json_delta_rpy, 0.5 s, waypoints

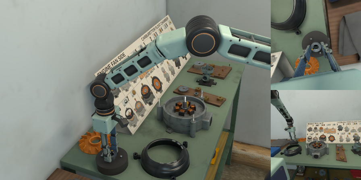R 637 223 60, 0 0 -100, -5 100 0, 41. Base. Camera 139 925 807, 41 -76 -50, -90 -44 -6

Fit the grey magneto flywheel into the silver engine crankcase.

{"arm": {"position": {"x": -24.3, "y": -54.7, "z": 70.6}, "rotation": {"roll": -0.1, "pitch": -0.1, "yaw": -13.9}, "grip": 0.20}, "base": {"forward": -0.1, "left": -0.2, "turn_left": 0.0}}
